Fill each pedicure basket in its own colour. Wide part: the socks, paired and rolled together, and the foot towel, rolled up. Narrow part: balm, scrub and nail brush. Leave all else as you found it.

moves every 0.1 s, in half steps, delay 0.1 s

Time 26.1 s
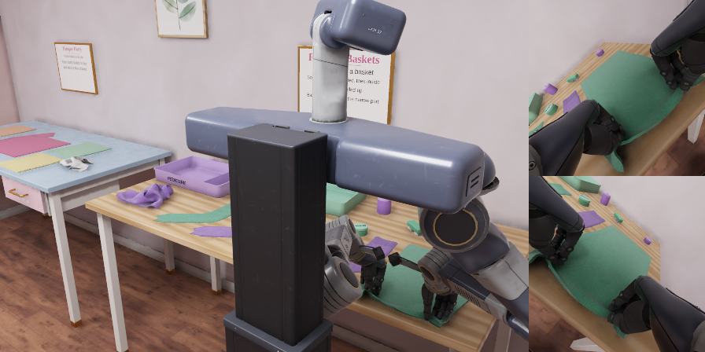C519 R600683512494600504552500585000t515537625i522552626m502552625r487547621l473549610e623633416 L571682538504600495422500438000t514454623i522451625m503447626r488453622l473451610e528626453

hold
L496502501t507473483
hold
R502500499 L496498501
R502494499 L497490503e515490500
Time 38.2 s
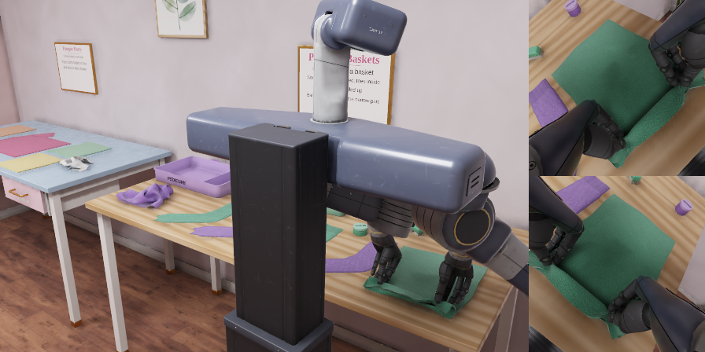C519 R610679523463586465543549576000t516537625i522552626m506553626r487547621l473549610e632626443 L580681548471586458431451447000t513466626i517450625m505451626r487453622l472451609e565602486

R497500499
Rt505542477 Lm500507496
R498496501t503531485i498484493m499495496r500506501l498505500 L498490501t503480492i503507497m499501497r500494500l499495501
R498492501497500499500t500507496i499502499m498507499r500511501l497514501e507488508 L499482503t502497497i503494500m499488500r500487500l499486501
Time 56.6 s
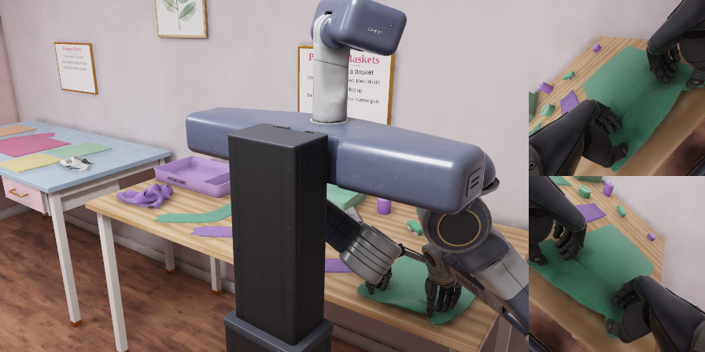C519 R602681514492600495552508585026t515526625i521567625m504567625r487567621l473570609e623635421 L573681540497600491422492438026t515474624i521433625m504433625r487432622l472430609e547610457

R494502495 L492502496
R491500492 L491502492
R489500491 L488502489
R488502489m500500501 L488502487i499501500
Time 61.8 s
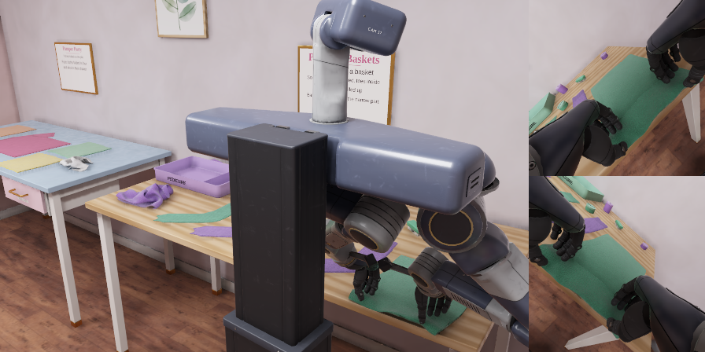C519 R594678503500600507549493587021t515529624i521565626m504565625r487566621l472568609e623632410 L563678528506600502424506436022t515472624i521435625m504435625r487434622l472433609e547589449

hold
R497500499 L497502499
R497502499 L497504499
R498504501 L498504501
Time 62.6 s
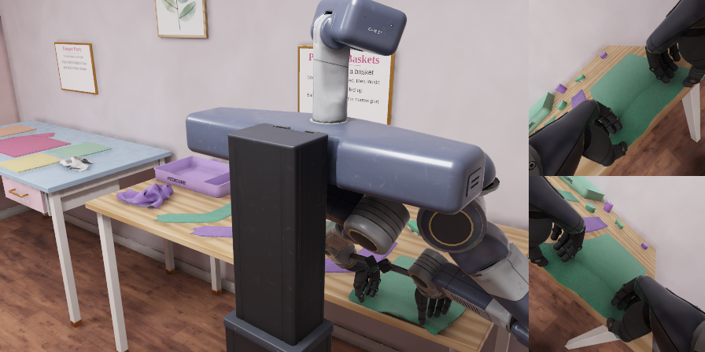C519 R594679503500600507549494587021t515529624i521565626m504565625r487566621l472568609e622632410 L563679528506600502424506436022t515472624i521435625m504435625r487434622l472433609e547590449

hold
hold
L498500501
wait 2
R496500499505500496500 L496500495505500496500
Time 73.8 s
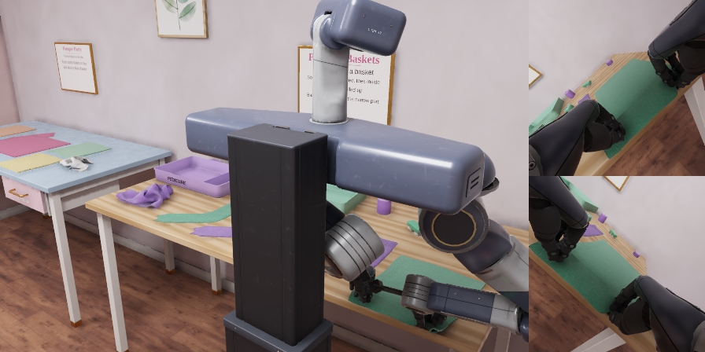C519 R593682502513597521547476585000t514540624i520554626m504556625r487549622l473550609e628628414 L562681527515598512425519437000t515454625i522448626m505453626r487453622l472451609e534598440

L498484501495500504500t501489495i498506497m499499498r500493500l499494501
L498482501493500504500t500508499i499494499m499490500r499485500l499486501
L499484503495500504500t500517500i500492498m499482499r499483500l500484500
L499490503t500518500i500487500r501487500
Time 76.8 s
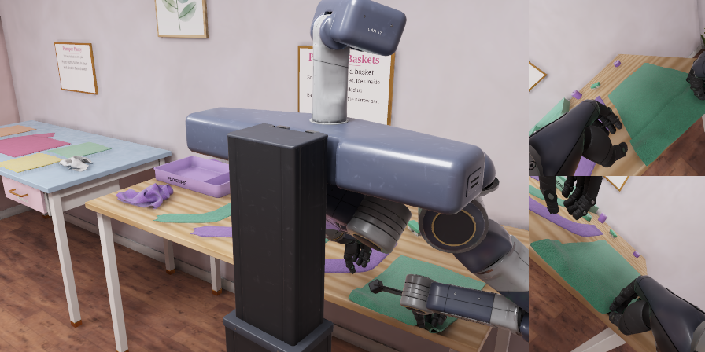C519 R593682502513597521547476585000t514540624i520554626m504556625r487549622l473550609e628628413 L559663538511599507424513436024t515473624i521434625m504434625r488433622l473432609e549591451

L502492508502504499500e496518499
L503490510502508499500e495528497
L501490510503510501500e496530501
L502488512503510503500e495532506
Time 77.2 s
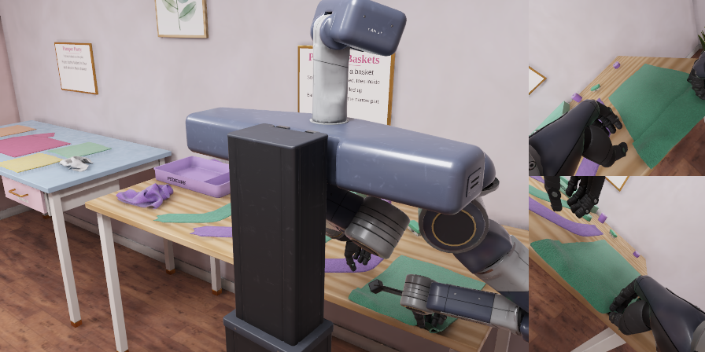C519 R593682502513597521547476585000t514540624i520554626m504556625r487549622l473550609e628628413 L559661539511599509422514439024t515473624i521434625m504434625r488433622l473432609e548594451

L502486514503512503500e495540510
L502484514504514505500e492544509
L502484512502514508500e488548510
L499484509503516510500e485552513
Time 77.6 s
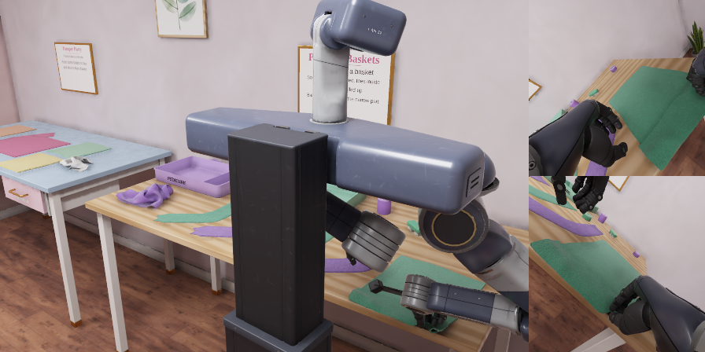C519 R593682502513597521547476585000t514540624i520554626m504556625r487549622l473550609e628628413 L560658542508599511416513447024t515473624i521434625m504434625r488433622l473432609e547602452

L494484508502516512500e485558518
L489486506503516516500e479562521
L484486503502516520500e476564524
L479486500501514523500e474566529
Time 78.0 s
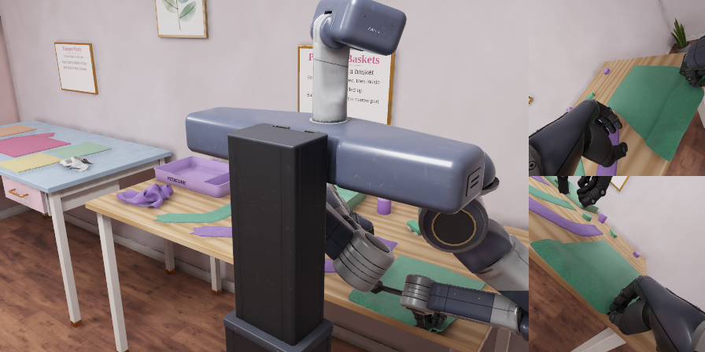C519 R593682502513597521547476585000t514540624i520554626m504556625r487549622l473550609e628628413 L560655544501599512410506456024t515473624i521434625m504434625r488433622l473432609e543614456

L472488498500512527500e469566533
L465490496501510531500e463568537
L463488495502506533500e461566542
L467482496505506530500e460562546
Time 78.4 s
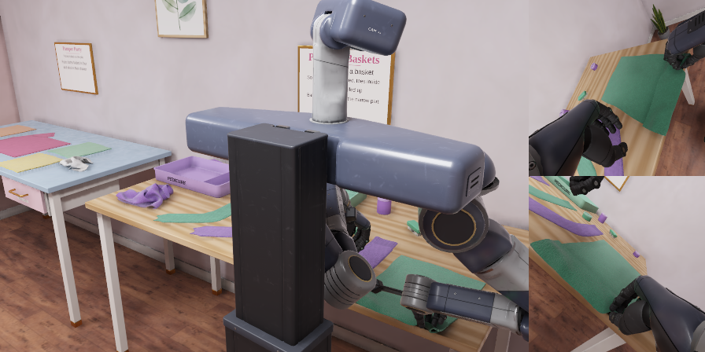C519 R593682502513597521547476585000t514540624i520554626m504556625r487549622l473550609e628628413 L553652544480597514407486466024t515473624i521434625m504434625r488433622l473432609e535629462

L487474504512510519500e464554551
L517464514517518501500e471546555
L554450518524530482500e479538559
L581438516528542468500e483532560
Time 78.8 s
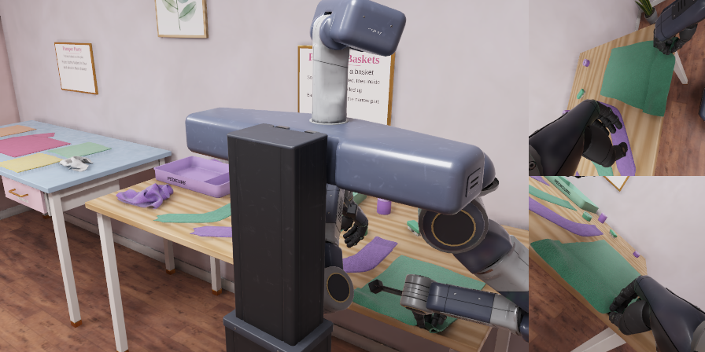C519 R593682502513597521547476585000t514540624i520554626m504556625r487549622l473550609e628628413 L551647545469592524407476472024t515473624i521434625m504434625r488433622l473432609e527641473

L592432504530550463500e483528558
L590434486534562468500e472528557
L579448464541576478500e456530558
L561474447550588492500e436534556
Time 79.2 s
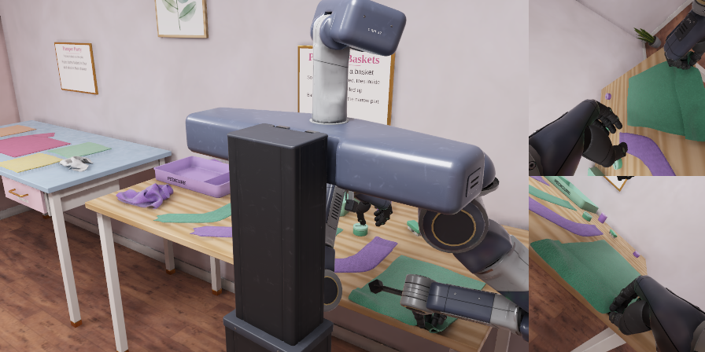C519 R593682502513597521547476585000t514540624i520554626m504556625r487549622l473550609e628628413 L571633547504586550400501506024t515473624i521434625m504433625r488433622l473432609e523647486

L536508442554588504500e418532553
L504542465547568515500e403526546
L468568510536536522500e396518535
L433584555526502528500e393508521
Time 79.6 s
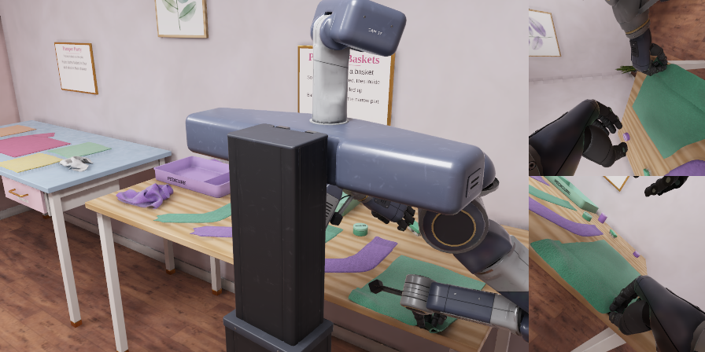C519 R593682502513597521547476585000t514540624i520554626m504556625r487549622l473550609e628628413 L580633538537566565421485559024t515473624i521434625m504433625r488433622l473432609e507654497

L405590578519478532500
L386590578515468533500
L378586564512466532500e399482471
L374580546509466529500e407474452
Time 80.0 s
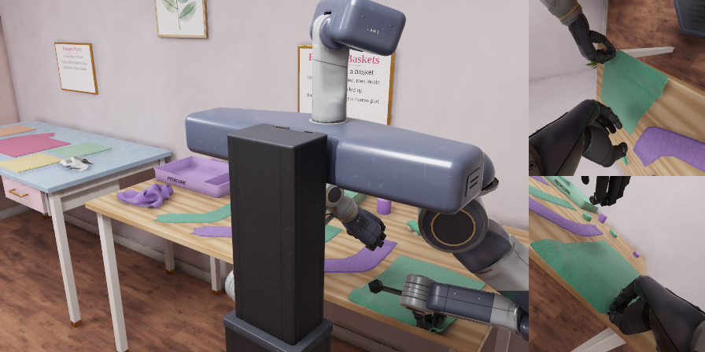C519 R593682502513597521547476585000t514540624i520554626m504556625r487549622l473550609e628628413 L561652552515562577423458548024t515473624i521434625m504433625r488433622l473432609e483654498

L372576526507466527500e417468438
L376572506504470526500e429462430
L388566483497468518500e444456423
L420554460492460501500e463458424
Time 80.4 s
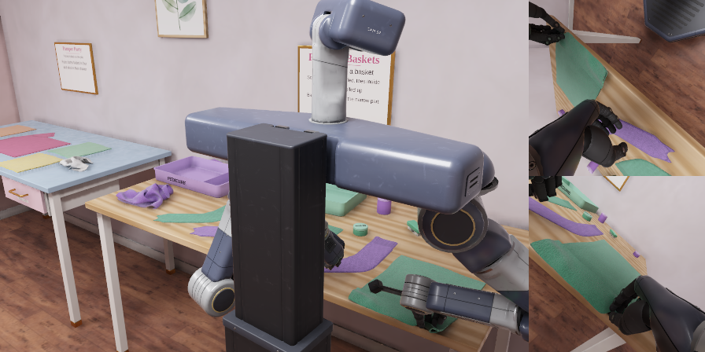C519 R593682502513597521547476585000t514540624i520554626m504556625r487549622l473550609e628628413 L532669559483557580425440527024t515473624i521434625m504433625r488433622l473432609e465647486

L471536448488454481500e484468436
L515518449485454467500e501480458
L540506456485456459500e508490472
L549498461484460457500
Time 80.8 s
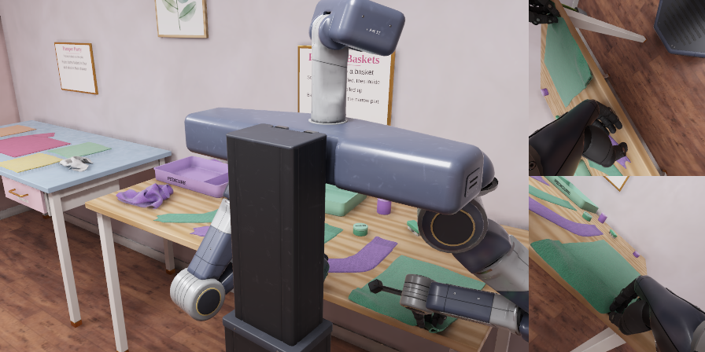C519 R592682502513597521547476585000t514540624i520554626m504556625r487549622l473550609e628628413 L522678550466565568416447508024t515473624i521434625m504433625r488433622l473432609e461640472

L550492465485462459500
L550490467485464459500
L550488467483466461500
L547484470484468463500
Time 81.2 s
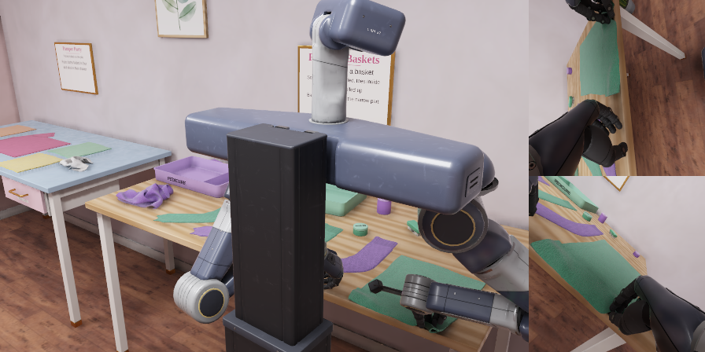C519 R592682502513597521547476585000t514540624i520554626m504556625r487549622l473550609e628628413 L533678541471582550404475485024t515473624i521434625m504433625r488433622l473432609e463639468

L546482473484470463500
L545482475483474466500e508498491
L541480477484476469500e507500496
L536480480485478471500e508500493
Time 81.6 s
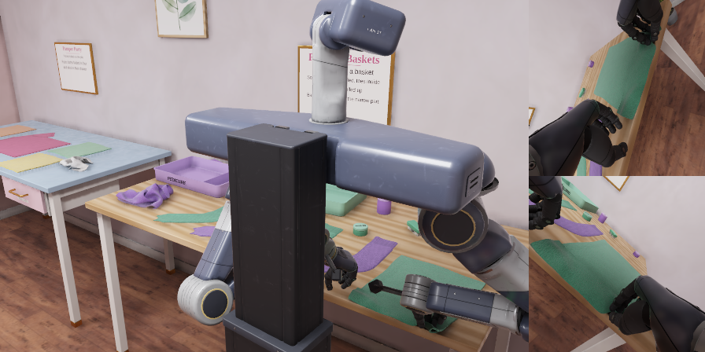C519 R593682502513597521547476585000t514540624i520554626m504556625r487549622l473550609e628628413 L546675534488594532408501462024t515473624i521434625m504433625r488433622l473432609e465639465

L532482483485480473500e508498491
L531482484486482475500e508498493
L527482485487484479500e506498494
L522484489490486482500e505500494
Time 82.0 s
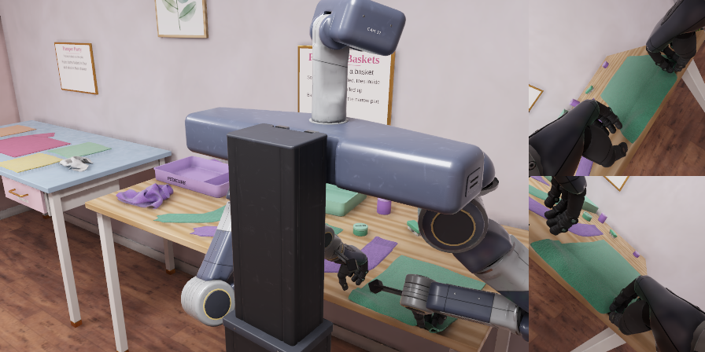C519 R593682502513597521547476585000t514540624i520554626m504556625r487549622l473550609e628628413 L554671529503598521416514447024t515473624i521434625m504433625r488433622l473432609e467638463

L518486492493490483500
L514488491494492487500
L511490494493494492500
L507494496496496493500
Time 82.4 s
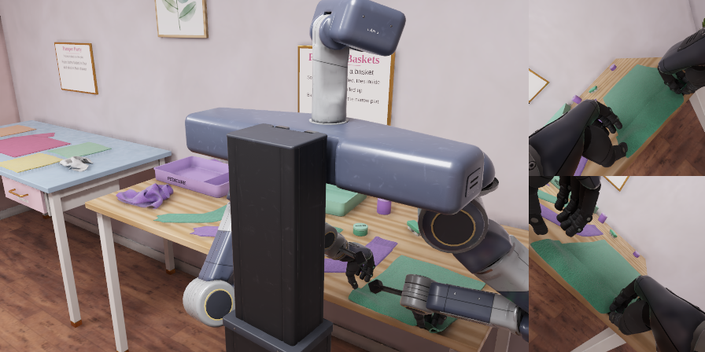C519 R593682502513597521547476585000t514540624i520554626m504556625r487549622l473550609e628628413 L559668527513598515423520439024t515473624i521434625m504433625r488433622l473432609e468638462

hold
hold
L498500501
hold
hold
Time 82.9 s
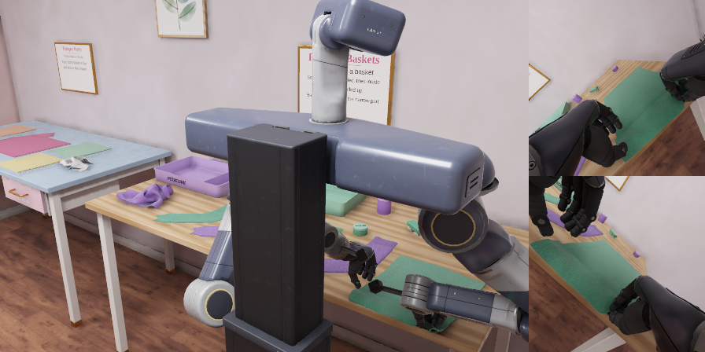C519 R593682502513597521547476585000t514540624i520554626m504556625r487549622l473550609e628628413 L560667527516598514425521437024t515473624i521434625m504433625r488433622l473432609e469638462

L499520496
L500538494501500497500
L502546493503500497500
L501546496503498497500
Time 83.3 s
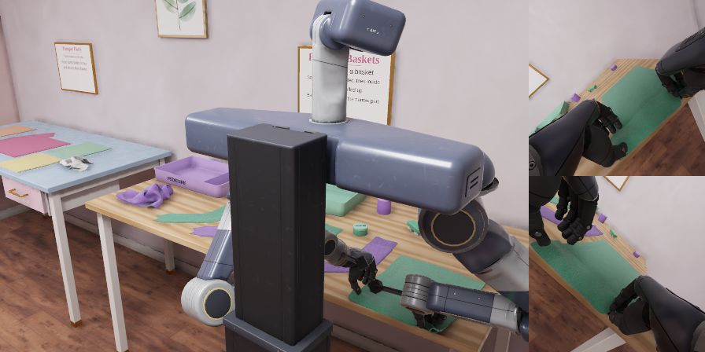C519 R593682502513597521547476585000t514540624i520554626m504556625r487549622l473550609e628628413 L561672526517598514425522437024t515473624i521434625m504433625r488433622l473432609e468637460

L499546498
L497544499502500499500
L499528498
hold
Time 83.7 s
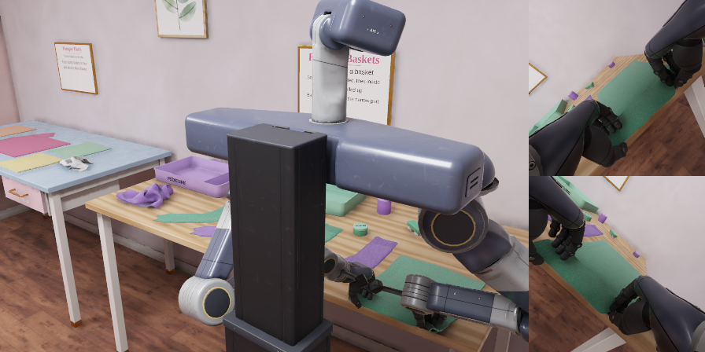C519 R593682502513597521547476585000t514540624i520554626m504556625r487549622l473550609e628628413 L561682525517597516426523437024t515473624i521434625m504433625r488433622l473432609e467635459

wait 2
L498500501
L498502501
hold
L500502500
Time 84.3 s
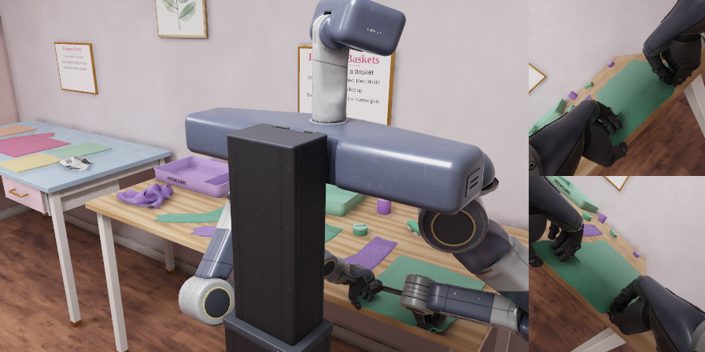C519 R593682502513597521547476585000t514540624i520553626m504556625r487549622l473550609e628628413 L561682525517597516426523437024t515473624i521434625m504434625r488433622l473432609e467635459

L500502500
L498502501
hold
hold
hold
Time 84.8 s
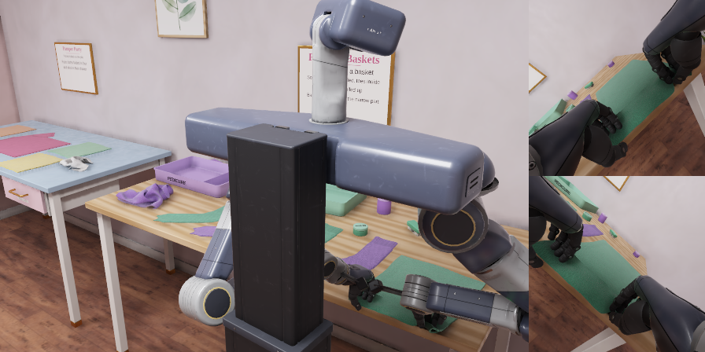C519 R593682502513597521547476585000t514540624i520553626m504556625r487549622l473550609e628628413 L561683526517597516426523437024t515473624i521434625m504434625r488433622l473432609e467635459

Lt500495500i500503500m500504500r500506500l500505500
hold
Li500503500m500505500r500506500l500505500
Lt500496500i500504500m500505500r500506500l500506500
Lt500497500m500505500r500506500l500506500
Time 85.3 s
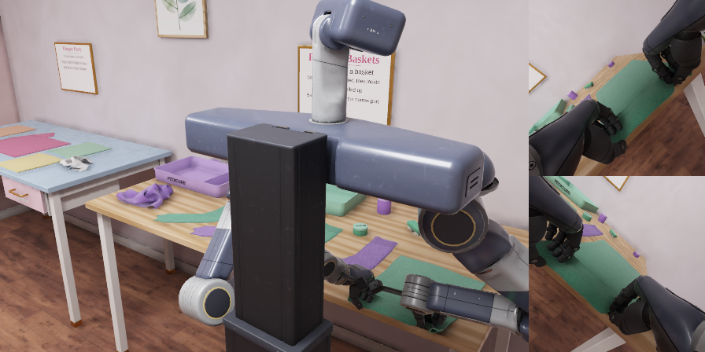C519 R593682502513597521547476585000t514540624i520553626m504556625r487549622l473550609e628628413 L561683526517597516426524437016t515468624i521436625m504437625r488439622l472437609e467635459

Lt500497500i500504500m500505500r500506499l500506500
Lt500496500i500504500m500505500r500506499l500506500
Lt500496500i500504500m500506500r500506499l500506500
Lt500496500i500505500m500506499r500505500l500506500
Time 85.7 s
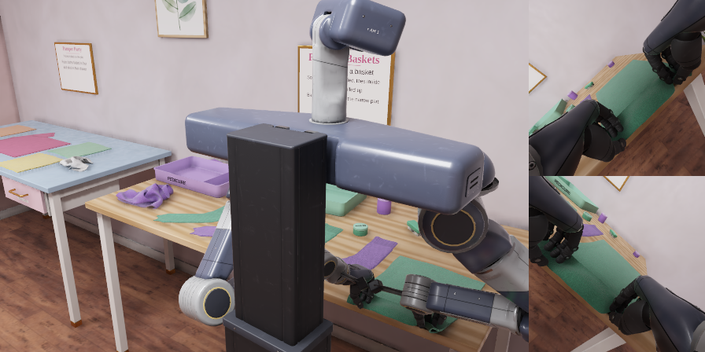C519 R593682502513597521547476585000t514540624i520553626m504556625r487549622l473550609e628628413 L561683526517597516426524437008t515465624i521440625m504442626r487446622l472444610e467635459

Lt500495500i500505500m500507499r500505500l500506500
Lt500495500i500505500m500507499r500505500
Lt500495500i500505500
Lt500494500i500505500m501506500
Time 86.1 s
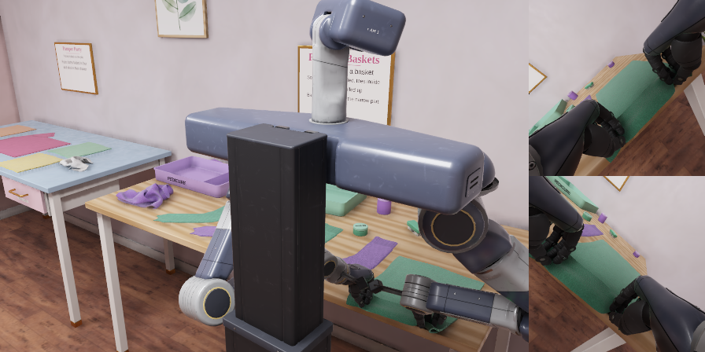C519 R593682502513597521547476585000t514540624i520553626m504556625r487549622l473550609e628628413 L561682526518597516426524438000t515461625i521445626m503447626r487451622l472451610e467635459

Lt500493499i500506499m501501499
L497504499i500506498
Lt500489496i499506498m500505498
L497502499t501481492i499509496m500508497
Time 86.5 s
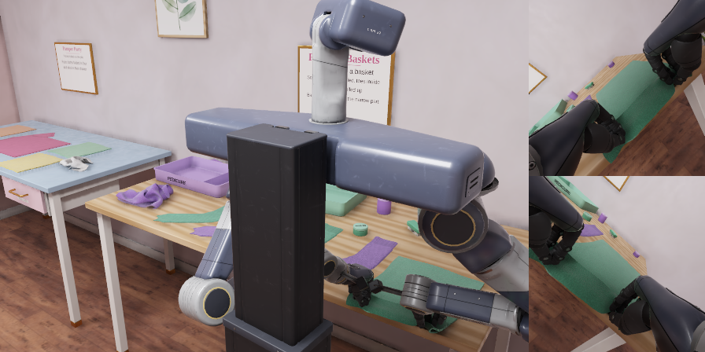C519 R592682502513597521547476585000t514540624i520553626m504556625r487549622l473550609e628628413 L561682526517597516426524438000t515458625i521450625m504448626r487453622l472451610e467635459

Lt502475489i498513495m501510496
L498504501
L500504500t504479490
Li499515494
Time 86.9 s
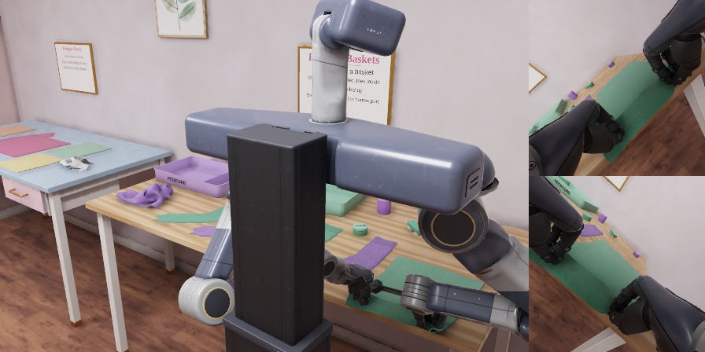C519 R592682502513597521547476585000t514540624i520553626m504556625r487549622l473550609e628628413 L561682526517597516426524437000t514454624i520448626m505451625r487453622l472451610e467635459

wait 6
L498504501
hold
hold
L498500501e494504508
Le483510524
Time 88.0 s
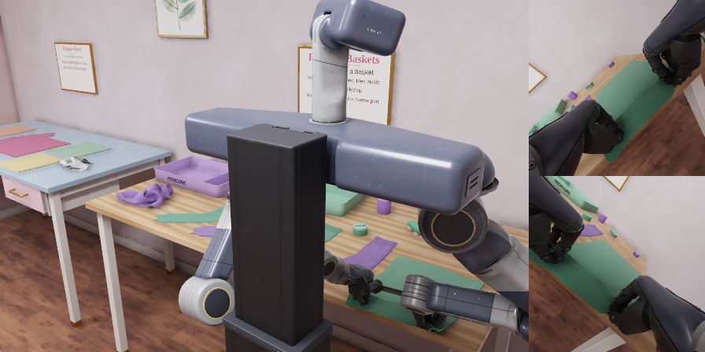C519 R592682502513597521547476585000t514540624i520553626m504556625r487549622l473550609e628628413 L561682525517597516426524437000t513455624i518448626m505452625r487453622l472451610e467635459

Le476514537
Le475514541
Le477512541
Le480512542
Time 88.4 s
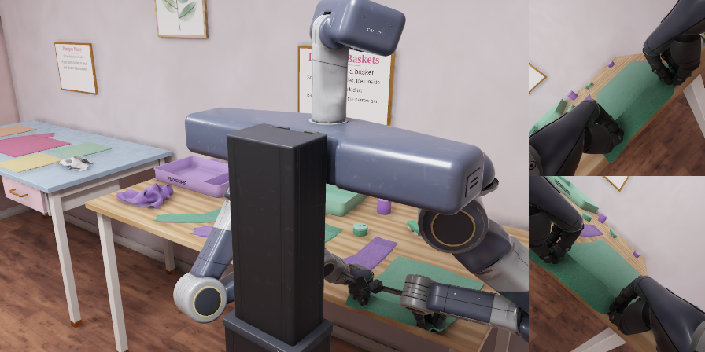C519 R592682502513597521547476585000t514540624i520553626m504556625r487549622l473550609e628628413 L561682525517597516426524437000t513455624i518448626m505452625r487453622l472451610e463638466

Li501515494e482510542
L497494499501500497500t503486494i502510496m500501498r500496501l499496500
L494488495503500497500t502504499i502498499m499490500r499485501l499488501e486494502
L492484494508500493500t501519501i501485500m499484501r500480501l499476501
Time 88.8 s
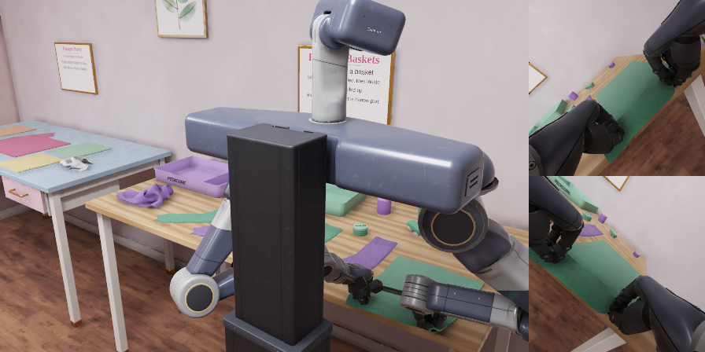C519 R592682502513597521547476585000t514540624i520553626m504556625r487549622l473550609e628628413 L560681525518597516426525438000t514454623i520447626m505450625r487451622l472450610e459639473

L491484490512500490500t501522501i500485500m500482500r500481500l500481500
L488490489511498488500t501519501i500485500m500486500r501489499l501490499
L488496489511498488500t500509500r500494499l502496498
L486498490513498489500
